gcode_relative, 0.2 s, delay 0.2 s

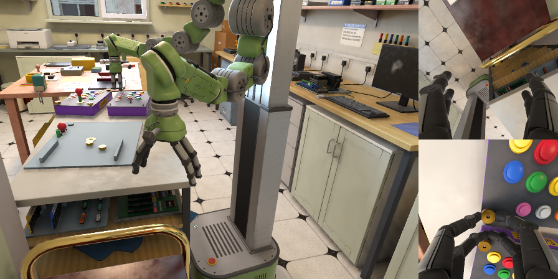R 461 -649 73, 0 0 -100, 11 99 0, 19, tips 18 -17 146, 18 18 146, -18 6 142, -18 -6 142. L 416 461 139, 0 0 -100, 79 -62 0, 126, tips 18 74 147, 18 -74 147, -18 -74 147, -18 74 147. Base. Camera 536 1050 494, -33 -85 -41, -94 34 3

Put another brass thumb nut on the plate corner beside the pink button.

T1 G91 G1 X-6.6 Y-3.8 Z0.2 A0.2 B-0.3 C-24.0 S4.0
